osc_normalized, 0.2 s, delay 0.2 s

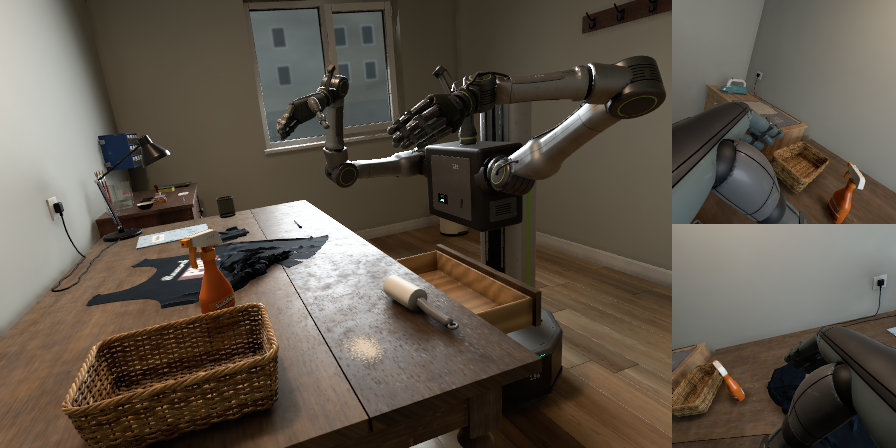R 696 76 1158, 23 73 -64, 96 -27 4, 114, tips 18 -13 147, 25 124 148, 5 125 149, -15 125 145, -33 123 122. L 599 518 1116, 81 -27 -52, -44 -87 -23, 114, tips 18 13 147, 25 -124 148, 5 -125 149, -15 -125 145, -33 -123 122. Camera 986 1306 1172, -27 -93 -26, -95 30 -12

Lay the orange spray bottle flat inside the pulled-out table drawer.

[0.000, -0.001, 0.000, 0.000, 0.000, 0.000, -1.00, 0.000, 0.000, 0.000, 0.000, 0.000, 0.000, 0.000, 0.000, 0.000, 0.000, 0.000, 0.000, 0.000, 0.000, 0.000, 0.024, 0.012, -0.032, -0.007, -0.004, -0.014, -1.00, 0.000, 0.000, 0.000, 0.000, 0.000, 0.000, 0.000, 0.000, 0.000, 0.000, 0.000, 0.000, 0.000, 0.000, 0.000]
